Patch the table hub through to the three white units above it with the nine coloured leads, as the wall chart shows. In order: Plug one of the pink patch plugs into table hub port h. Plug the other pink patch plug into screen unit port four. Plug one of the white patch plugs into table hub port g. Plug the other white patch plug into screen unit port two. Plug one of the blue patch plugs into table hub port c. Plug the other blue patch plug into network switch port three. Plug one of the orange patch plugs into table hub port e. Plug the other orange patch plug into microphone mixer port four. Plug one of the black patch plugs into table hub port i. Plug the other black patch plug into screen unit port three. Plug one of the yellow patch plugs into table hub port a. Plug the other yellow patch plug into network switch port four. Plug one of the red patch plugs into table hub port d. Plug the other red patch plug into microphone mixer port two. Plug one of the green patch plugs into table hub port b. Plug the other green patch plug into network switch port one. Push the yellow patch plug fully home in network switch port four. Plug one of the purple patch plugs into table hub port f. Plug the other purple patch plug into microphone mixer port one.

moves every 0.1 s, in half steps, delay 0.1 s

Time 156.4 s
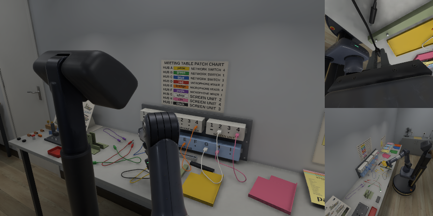C517 R505640431540585466565500576013e498552376

R581446476499462498500
R581442479499460498500
R577438481501460497500
R574434483501458497500
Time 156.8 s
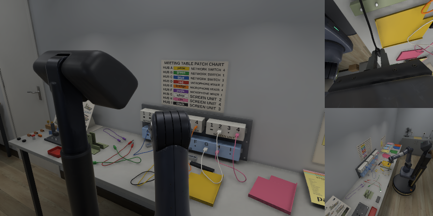C517 R525627425549585480536500593013e504546356

R571432485501456497500
R569428486500454496500
R565426488500454496500
R563426488498454497500
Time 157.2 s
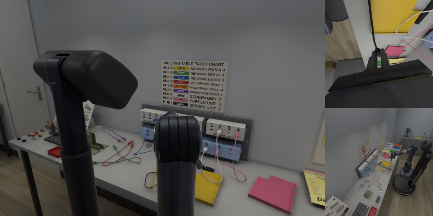C517 R540612422554584498503500600013e506544338

R559428490500456496500
R549440491501464497500
R535456493501474497500
R520478497499486498500
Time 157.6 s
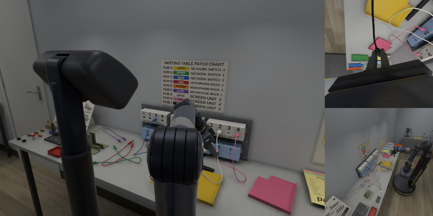C517 R552598420553583515474500597013e503545328

hold
hold
hold
hold
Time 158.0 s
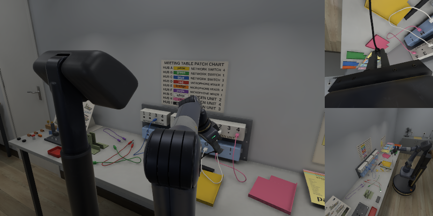C517 R553596420553583516470500595013e503545328

hold
hold
R500502500
hold
